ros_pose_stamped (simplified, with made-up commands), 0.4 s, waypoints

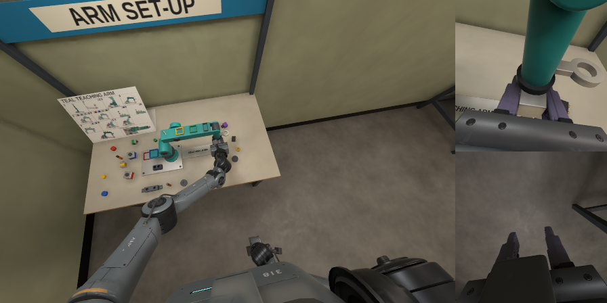R 30 -110 804, 0 0 -100, 100 0 0, 45. L 614 -27 897, 91 0 -42, 0 -100 0, 34. Base. Camera 215 -11 1704, 36 -7 -93, -19 -98 0
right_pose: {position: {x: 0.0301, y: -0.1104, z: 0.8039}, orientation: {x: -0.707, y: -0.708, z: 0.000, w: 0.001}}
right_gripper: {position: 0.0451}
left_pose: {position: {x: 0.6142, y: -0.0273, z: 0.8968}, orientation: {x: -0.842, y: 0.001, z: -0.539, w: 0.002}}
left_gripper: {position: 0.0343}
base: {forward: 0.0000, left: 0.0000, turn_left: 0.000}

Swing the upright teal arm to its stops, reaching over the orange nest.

right_pose: {position: {x: 0.0303, y: -0.1102, z: 0.8042}, orientation: {x: -0.707, y: -0.708, z: 0.000, w: 0.001}}
left_pose: {position: {x: 0.6167, y: -0.0258, z: 0.8960}, orientation: {x: -0.844, y: 0.002, z: -0.536, w: 0.005}}
left_gripper: {position: 0.0622}
